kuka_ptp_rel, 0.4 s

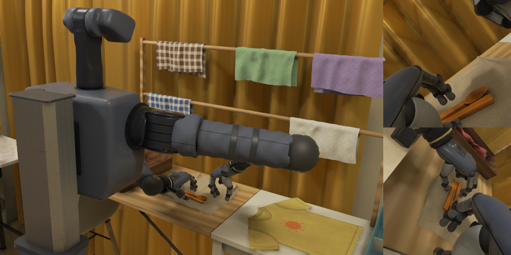R joints 77 77 -100 119 96 -38 -45, 422 -251 82, 14 -4 -99, 25 97 0, 31, tips 15 24 124, 24 70 125, 6 70 125, -10 40 66, -21 39 59. L joints 61 5 -115 99 -17 -90 110, 482 -95 27, 58 -10 -81, -80 14 -59, 29, tips 15 -24 124, 24 -68 126, 7 -69 125, -10 -41 66, -22 -40 59. Torso joints 703. Base. Camera -715 -689 680, 86 43 -28, 46 -89 4

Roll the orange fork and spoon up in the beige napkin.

R: GRIP(31.4)
L: PTP_REL {A1 0.20, A2 0.20, A3 0.34, A4 1.11, A5 0.14, A6 -0.72, A7 -0.58}
L: GRIP(35.1)
L: SET_thumb({thumb_x -0.6, thumb_y 1.3, thumb_z 0.5})
L: SET_index({index_x 0.0, index_y -1.1, index_z 0.0})
L: SET_middle({middle_x 0.0, middle_y -0.9, middle_z 0.0})
L: SET_little({little_x 1.0, little_y 1.2, little_z 0.6})
